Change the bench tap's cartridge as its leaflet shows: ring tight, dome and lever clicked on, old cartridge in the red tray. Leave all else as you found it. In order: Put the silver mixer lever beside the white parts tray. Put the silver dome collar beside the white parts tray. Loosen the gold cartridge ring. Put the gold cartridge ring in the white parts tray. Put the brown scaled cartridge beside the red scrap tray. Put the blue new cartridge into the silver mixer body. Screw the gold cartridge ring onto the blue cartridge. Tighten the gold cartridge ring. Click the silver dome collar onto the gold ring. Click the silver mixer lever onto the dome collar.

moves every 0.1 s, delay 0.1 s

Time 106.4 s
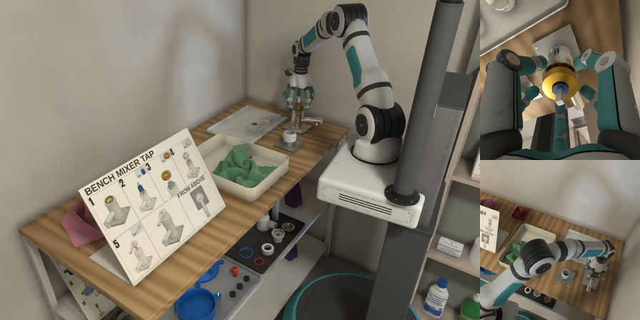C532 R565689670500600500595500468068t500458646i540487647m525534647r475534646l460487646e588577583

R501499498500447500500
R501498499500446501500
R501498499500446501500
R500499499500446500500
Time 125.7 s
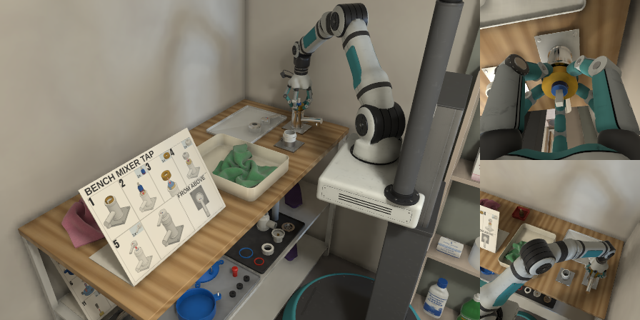C532 R565689670500600500597500475044t500470645i528490645m519523645r483525645l471492645e588577583

R501497498500525500500i462516472m471469471l540509472
R501497498500523500500l540507472
R501497498500518500500i463520472m468471471r519465474l540504472
R501497498500511500500
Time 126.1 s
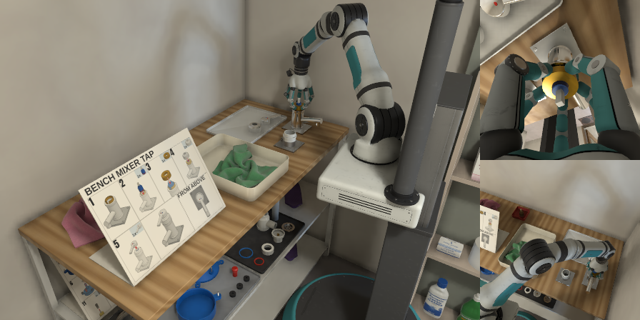C532 R565689670500600500585500447044t500470645i527486645m521522645r487527644l471495645e588577583

R501497498500507500500i465523472m468472471r516464474l541500472
R500497498500505500500i465525472r515463474l542498472
R500497498500505500500i466526472r514462474l543496472
R500497498500506500500i466527471m467473471r513462473l543496471
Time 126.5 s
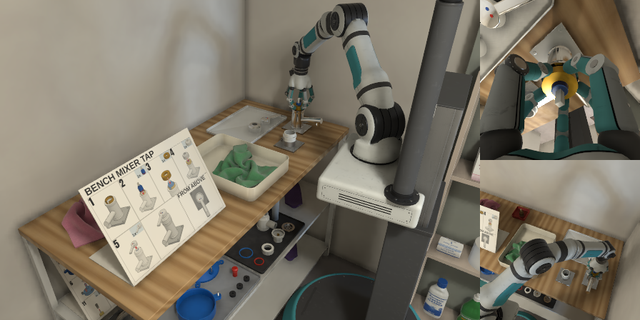C532 R565689670500600500579500438044t500470645i526485645m521521645r488527644l470496645e588577583

hold
Ri467529471r512461474l543496471
hold
Ri467529470r512461473
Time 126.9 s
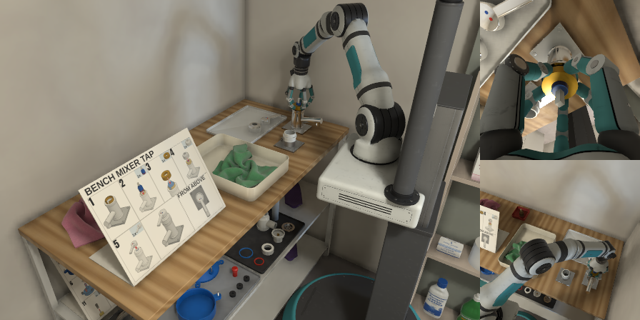C532 R565689670500600500577500436044t500470645i527486645m519523645r487527644l471494645e588577583

Rt500527484i464514474m474471474r515464475l541503472
Rt500513494i483504492m487487491r508484492l520503491
R498496500t500503500i505481508m503500501r501503501l500503501
Rt500503499i507480508r501504501l500503500
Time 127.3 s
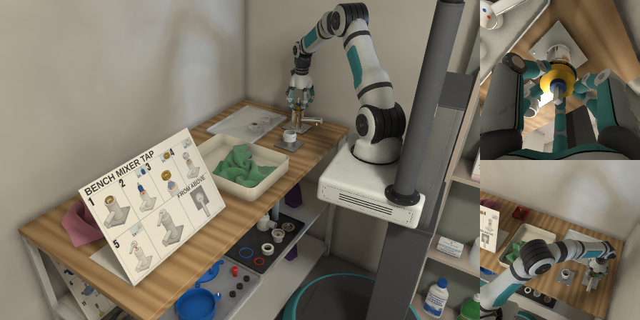C532 R566689669500600500576500435043t500466646i524514637m515523644r485523644l470489646e588577583

Rt500502499m503501500r500503500l500502499
Ri500490502r500502500l500501499
Rt500500499i500496500m502500499r499501499l499499499
Ri498496499m501499499r500500499l500500499
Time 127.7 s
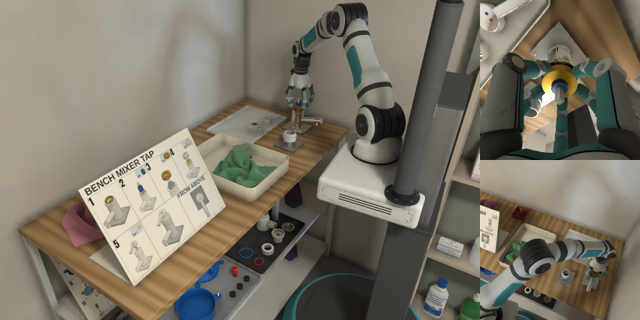C532 R565689670500600500575500434049t500467645i533496646m519526646r485528645l468492646e588577583

R500497498t500497499i502496499m502501499r498503499l497499499
R501494498t500492501i508492500m506508500r493506501l492497501
R501485499t500488502i513490501m509514501r490509502l489495502
R500474499t500490502i511494502m507511502r491508502l490495502
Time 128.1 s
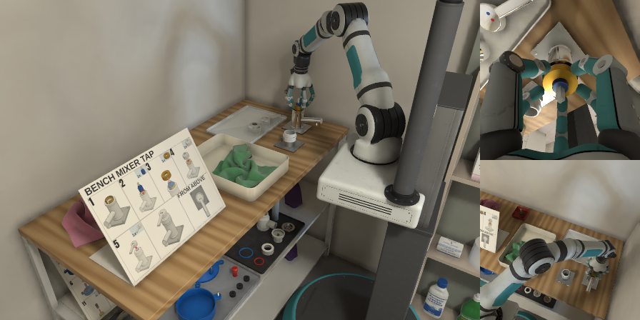C532 R565688670500600500575500434054t500464645i534491645m522527645r483530645l466491645e588577583

R496467499m503506501r494505501
R490465498500498500500r496502500
R474475496500491500500t500499500i500501500r498501500l498499500
R457490494500482500500t500499500
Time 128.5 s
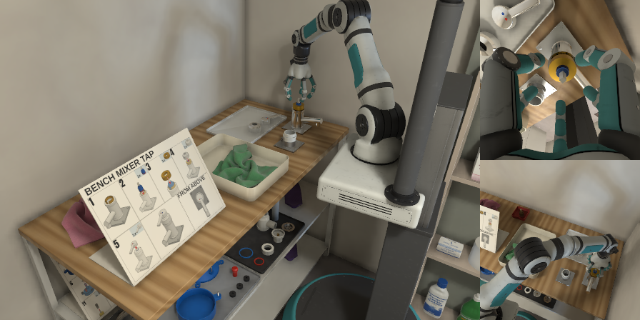C532 R562674669500600500577500436076t500454647i545485647m528538646r473538646l456486647e587573578

R445505492499474500500
R440512492499470500500
R440518493500468501500
R443524493500467501500
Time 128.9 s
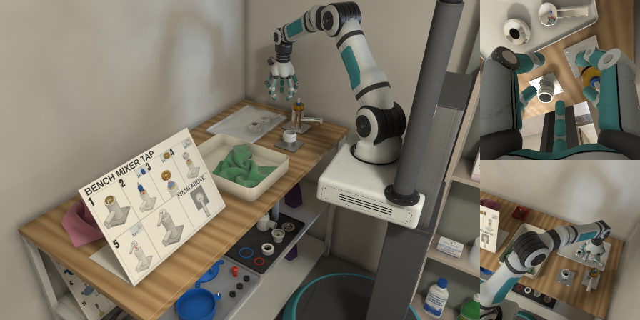C532 R538677666501600500595499470077t500453647i545486647m528538646r473538646l455486647e576579580

R450533493500474501500
R458541494501485501500
R472542496501493501500
R486537498
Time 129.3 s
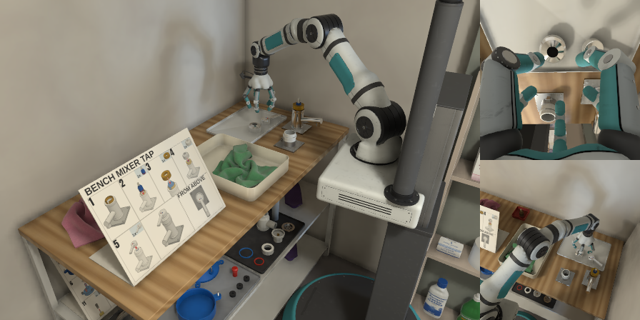C532 R518692663500600500600500502077t500453647i545486647m528538646r473538646l455486647e566590584

R495525498
R499512499
R501504499
hold
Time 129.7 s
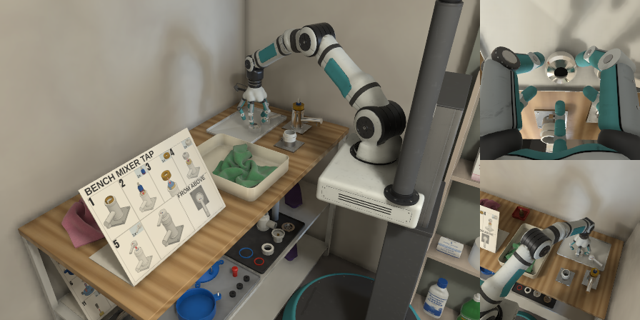C532 R515701663500600500600500503077t500453647i545486647m528538646r473538646l455486647e564593586

R501499500500500500500
hold
hold
R501501499
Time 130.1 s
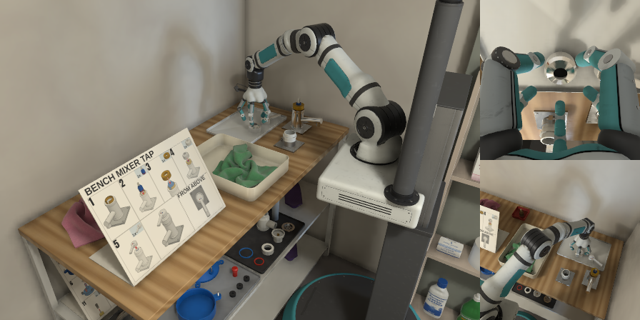C532 R515702663500600500600500503077t500453647i545486647m528538646r473538646l455486647e564594586

R501503499
R501509499
R500516500
R500520500
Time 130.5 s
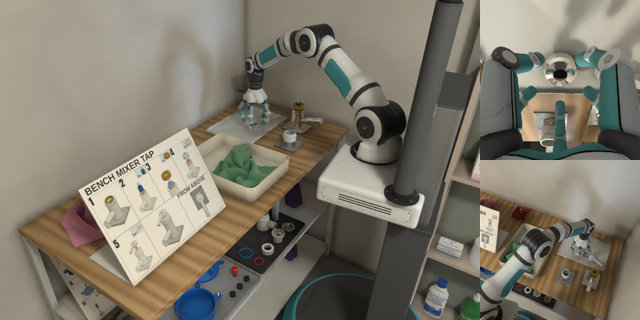C532 R516705663500600500600500503077t500453647i545486647m528538646r473538646l455486647e563596587

R501520500t500501500i499500500r500499500l501500500
R501515499t500504500i496501500m498497500r502497500l504501500
R501508499t500508500i493502500m495494500r504494500l508502500
R500503499t500510500i490503500m494492500r506492500l510503500
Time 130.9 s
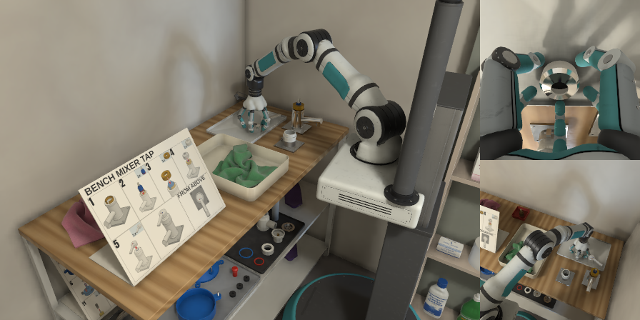C532 R515712664500600500600500503074t500455647i543486647m527536646r474536646l457486647e563599588

Rt500511500i489503500m493491500r507491500l511504500
Rt500505499i492502498m496494498r505494498l508503498
Rt500517493i477507490m486481490r514480490l524508489
Rt500528485i464512478m477469478r522468478l537512477
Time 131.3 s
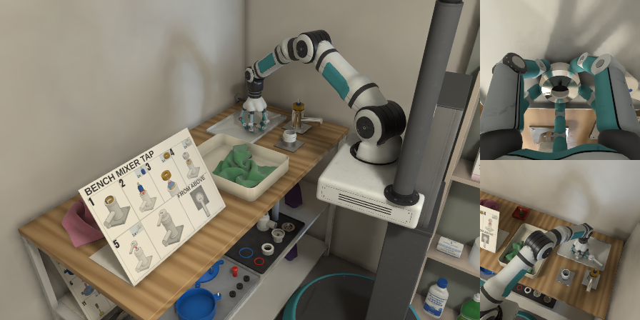C532 R515713664500600500600500503055t500465647i534489646m521529646r479529646l466489647e562600588

Rt500533481i458514471m474465472r526464471l543514470
Ri459514472l542514471
hold
Rt500530483l541513472
R501497499
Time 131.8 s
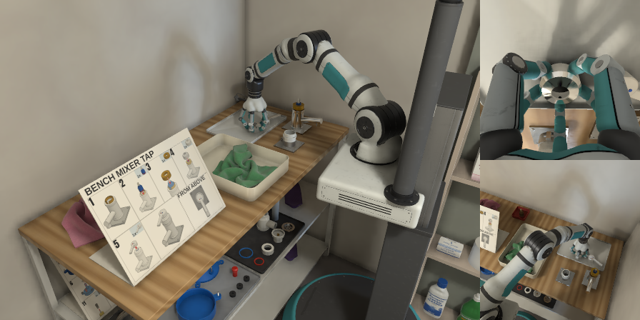C532 R515713664500600500600500503051t500467645i532490645m521527645r480528645l468490645e562600588

R501493499
R501482499
R501469499
R504453500500501500500
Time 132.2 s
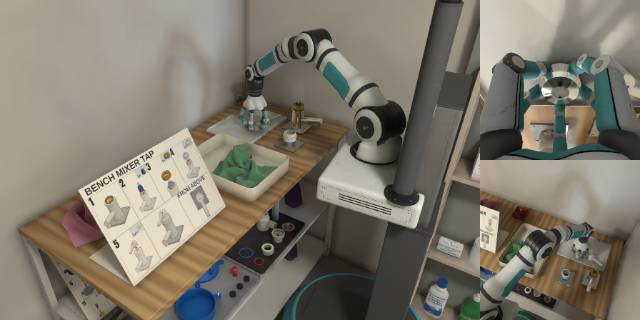C532 R515708664500600500600500503051t500467645i532490645m521527645r480528645l468490645e563596587

R510442500
R523441502
R539448504500499500500
R553459505500496500500
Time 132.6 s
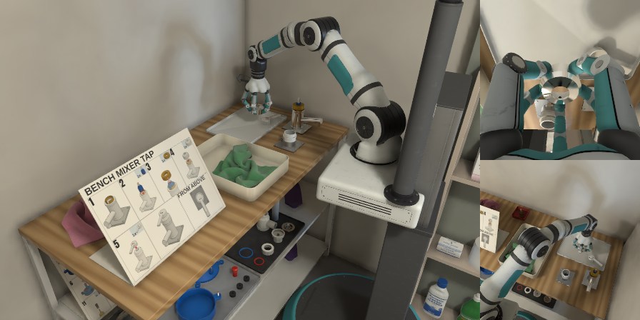C532 R522686664500600500600500503051t500467645i532490645m521527645r480528645l468490645e571583582

R560468506499492500500m473466473
R562477506499489499500
R562483506500488499500
R557493505
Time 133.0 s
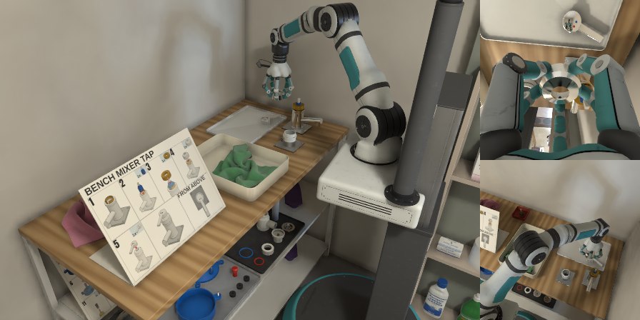C532 R547673668500600500599500515051t500467645i532490645m520528645r480528645l468490645e584574578

R549503504500499500500
R532516503500502500500
R514526501
R503524499500501499500
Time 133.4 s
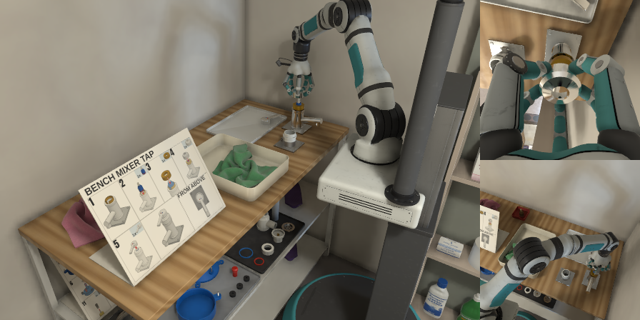C532 R565677670499600500598501517051t500467645i532490645m520528645r480528645l468490645e589574580

R500513498
R500504498
hold
hold
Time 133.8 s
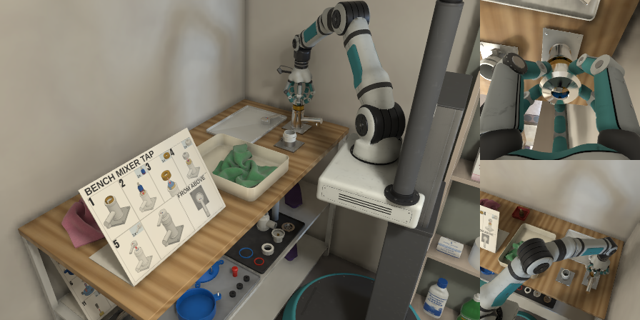C532 R565683670500600500599500517051t500467645i532490645m520528645r480528645l468490645e589575581

R500500499
R500503500
R500506499
R500507499
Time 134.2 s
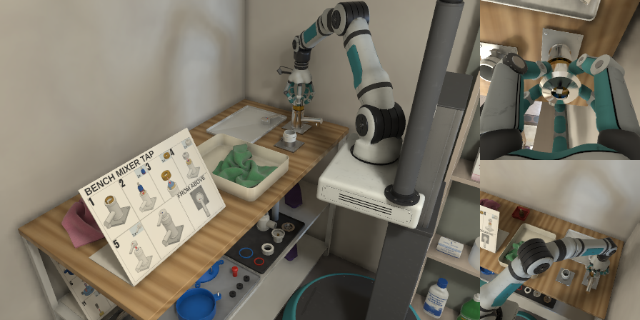C532 R565684670500600500599500517051t500467645i532490645m520528645r480528645l468490645e588576582

R501508499m473466472r527465471
R501508499
R500508499
R500507499
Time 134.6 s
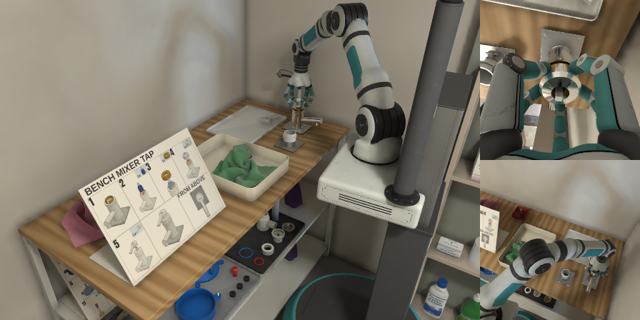C532 R565687670500600500599500517051t500467645i531490645m520528645r479528645l468490645e588577583

R500506499
R500505500
R500507499
R501510499
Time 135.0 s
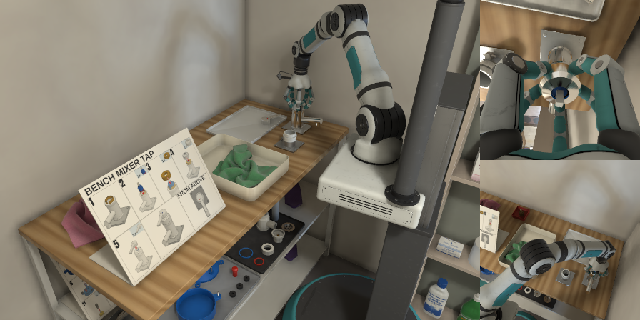C532 R565689670500600500599500517051t500468645i531490645m520528645r479528645l468490645e588578584

R501511499
R501511499t500530483m475465473r526465472
R500511500
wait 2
R500508500t500516493i477507489m486480489r515480489l524508489
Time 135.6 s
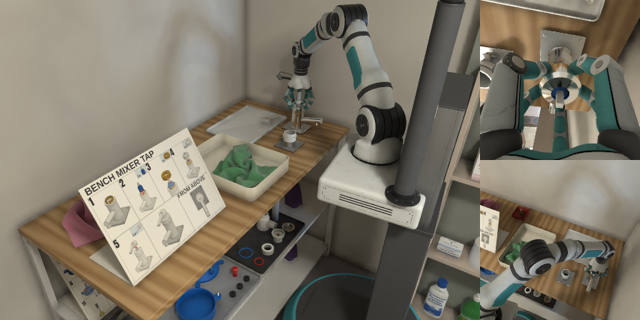C532 R565690670500600500599500517051t500468645i531490645m520528645r479528645l468490645e588578584

R500504500t500500501i499500500m500499500r500499500l501500500
R500501500t500499500i500500501m500500501r500500501l500500501
R501499500i501500500m501500500l500499500
R501499499t500500499r501500500l501500500
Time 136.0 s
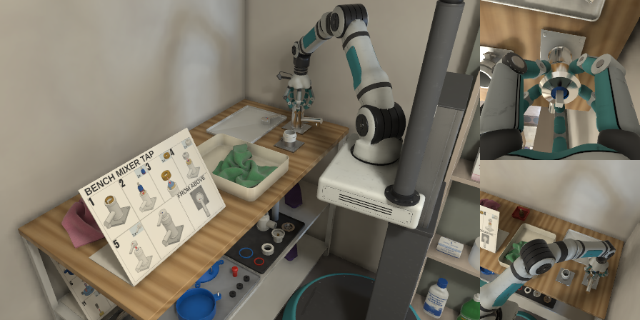C532 R565689670500600500599500517056t500465646i533490646m521529646r478530646l466489646e588578584

R500499499t500500499i500500499m500500499r500500499l500500499
Rt500498499i502499499m501502499r499502499l498500499
Rt500497500i503499500
R501498499t500498500m502502500
R501496499i501500500m501501500
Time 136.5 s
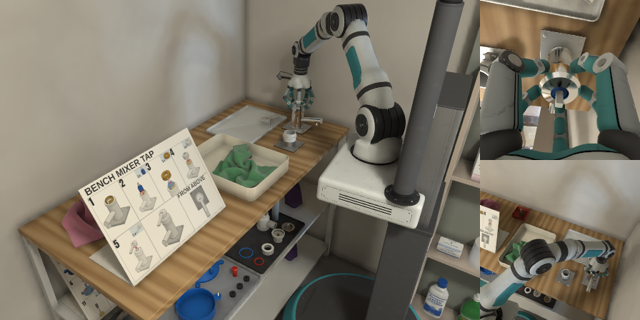C532 R565689670500600500599500517060t500463645i535489645m522531645r476531646l464489645e588578584

R501492499
R500481499t500499501i502500501m500500501l498499501
R500470499t500498501i503499501m501501501r499501501
R496464500500499500500t500497501l498499501
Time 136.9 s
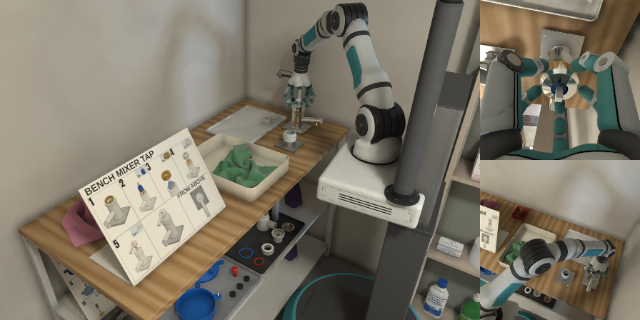C532 R565684670500600500599500517062t500462645i536489646m523532645r477532645l463488646e589575581

R490464502500496500500m501501501r499502501l498499501
R481476505500484500500t500498501m501501501
R474489508500470500500
R473499509500460500500i501499501
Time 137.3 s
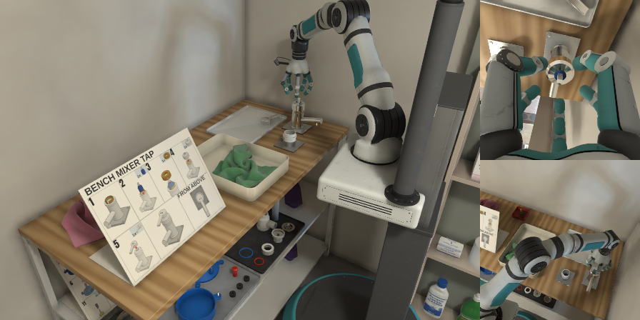C532 R560672671500600500596500527065t500460646i538488646m524533646r476533646l461487647e587574580

R474503508500454500500
R474506508500452500500
R472508508500451500500
R473510508500452500500
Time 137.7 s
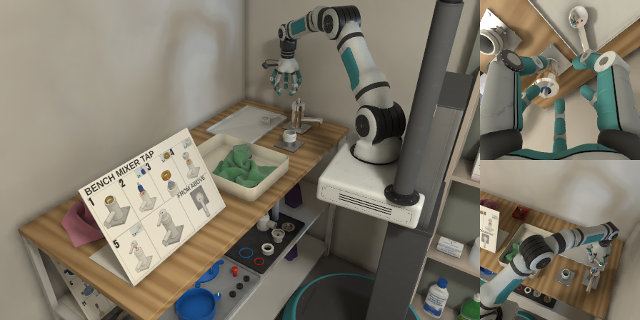C532 R549673675500600500561500579066t500459647i539487647m524533647r476533646l461487647e582580584

R475512508500452500500
R477515507500454501500
R476520507500460501500
R477533507501474500500
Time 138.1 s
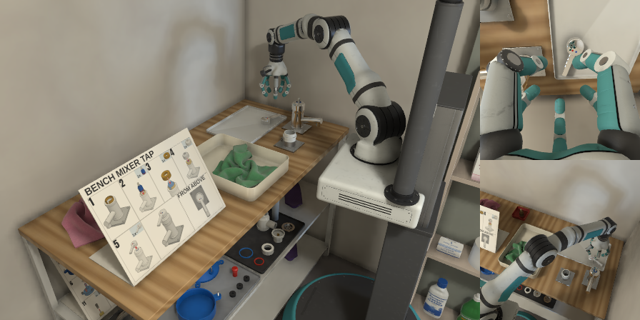C532 R536680679500600499488501599066t500459647i539487647m524533647r476533646l461487647e574592590

R480545506501489500500
R487544503
R495535501
R500521499
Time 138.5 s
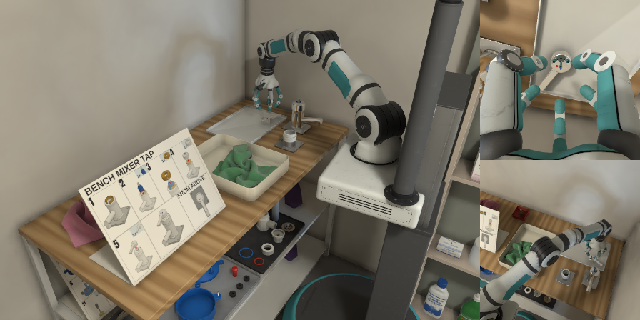C532 R529697682501600500472501596066t500459647i539487647m524533647r476533646l461487647e570604594

R501510498
R501502499
hold
hold
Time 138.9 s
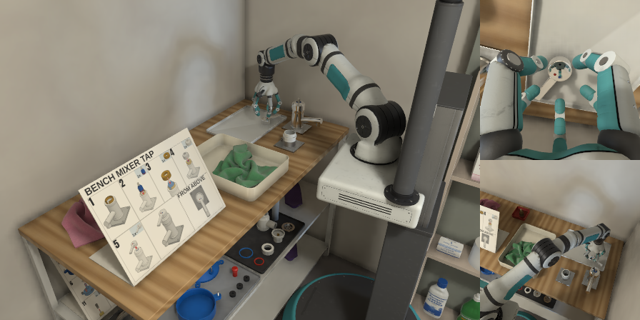C532 R529702682500600500472500596066t500459647i539487647m524533647r476533646l461487647e570605595

hold
R501501499
R501505499500499500500
R501512499
R501517499t500502500i498501500m499498500r501499500l502501500
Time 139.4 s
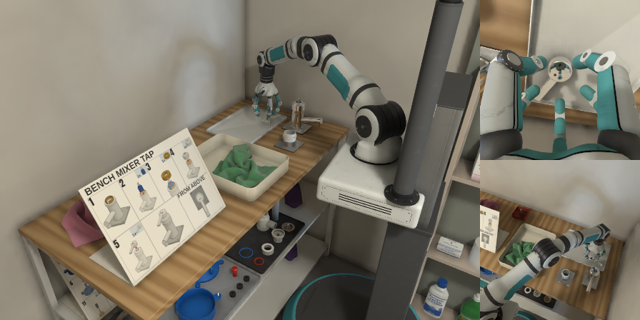C532 R529703682500600500471500596066t500459647i539487647m524533647r476533646l461487647e570605595

R501519499t500505500i494502500m497496500r503496500l506502500
R501518499t500508500i491503500m495493500r505493500l509503500
R501513499t500510500i489504500m493491500r506491500l511503500
R501507499t500511500i489504500m493490500r507491500l511504500
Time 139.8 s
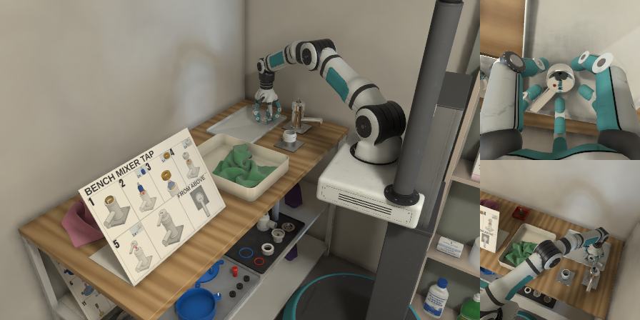C532 R529712682500600500471500596055t500465647i533489647m521529647r479529647l467489647e569610597

Rt500505500i494502500m497496500r506492500l506502500
Rt500505500i499500500m497496500r503496500l505502500
Rt500506497i490503496m494492496r504494497l509503496
R500499499t500518491i474509485m484478486r514481487l525508486
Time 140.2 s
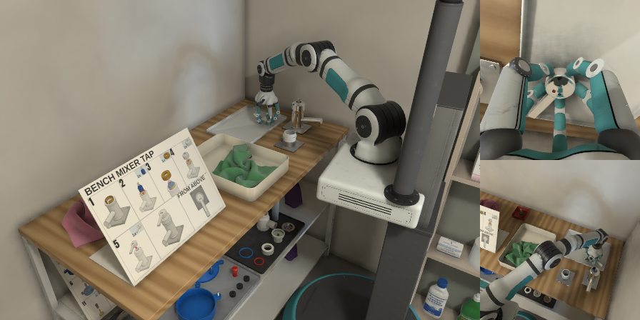C532 R529713682500600500471500596041t500472647i528491648m517523647r483523647l473491648e569611597

Rt500523487i467511479m481473480r518475481l531510479
Rt500521489i470510482m482475482r517477483l529509482
Rt500521489i469510481m482474481r518476483l530509481
Rt500522488i468510479m481472479r518475481l531510480
Rr519475481
R501496499
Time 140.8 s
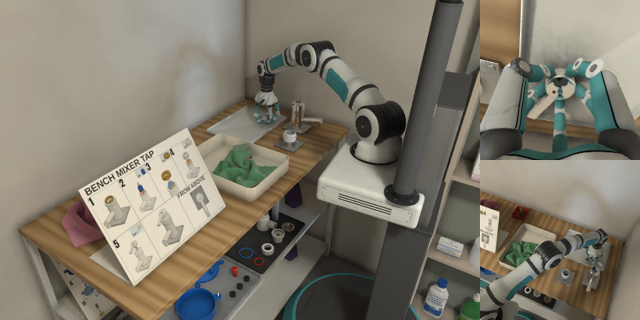C532 R529713682500600500471500596037t500474646i526492646m515522646r484521646l475492646e569611597

R501491499
R500479499
R500467498
R501452498t500524486i466512477m480470477r520473479l533511477
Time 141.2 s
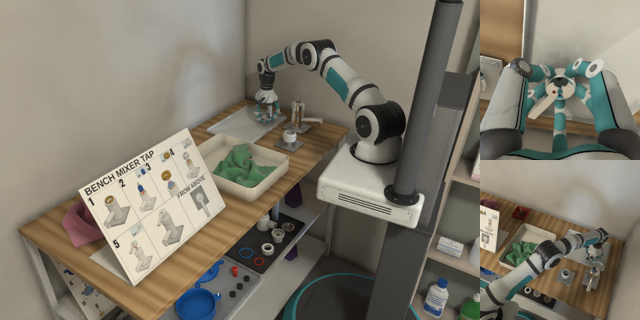C532 R529708682500600500471500596037t500474646i526492646m516522646r484521646l475492646e570606595

R505442497500501500500t500527484i462513473m478467473r522470475l537512474
R515439494500505500500t500530481i459514468m476464468r524467470l540513469
R525445490500512500500t500531480i458514466m475463466r525466468l542513467
R532458488500527500500l541513467
